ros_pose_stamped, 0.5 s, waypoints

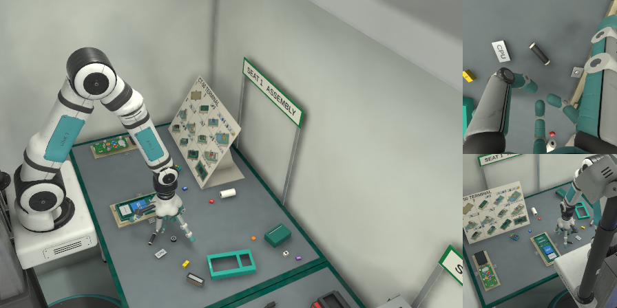R 408 -8 48, 0 0 -100, 72 69 0, 24, tips 0 -20 133, 112 -36 130, 12 16 133, -12 16 133, -111 -36 131. Base. Camera 85 -924 1182, 40 66 -64, 88 -47 7
pose: {position: {x: 0.4082, y: -0.0081, z: 0.0485}, orientation: {x: -0.394, y: -0.919, z: -0.001, w: 0.002}}
gripper: {position: 0.0237}
thumb: {thumb_x: 0.0000, thumb_y: -0.0196, thumb_z: 0.1327}
index: {index_x: 0.1122, index_y: -0.0364, index_z: 0.1298}
middle: {middle_x: 0.0116, middle_y: 0.0162, middle_z: 0.1326}
ring: {ring_x: -0.0117, ring_y: 0.0162, ring_z: 0.1326}
little: {little_x: -0.1109, little_y: -0.0357, little_z: 0.1311}
base: {forward: 0.0000, left: 0.0000, turn_left: 0.000}

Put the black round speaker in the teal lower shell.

pose: {position: {x: 0.4202, y: -0.0451, z: 0.0286}, orientation: {x: -0.480, y: -0.877, z: -0.002, w: 0.001}}
gripper: {position: 0.0238}
thumb: {thumb_x: 0.0000, thumb_y: -0.0197, thumb_z: 0.1327}
index: {index_x: 0.1132, index_y: -0.0368, index_z: 0.1288}
middle: {middle_x: 0.0113, middle_y: 0.0161, middle_z: 0.1326}
ring: {ring_x: -0.0119, ring_y: 0.0164, ring_z: 0.1328}
little: {little_x: -0.1140, little_y: -0.0365, little_z: 0.1279}
base: {forward: -0.0002, left: 0.0001, turn_left: 0.000}
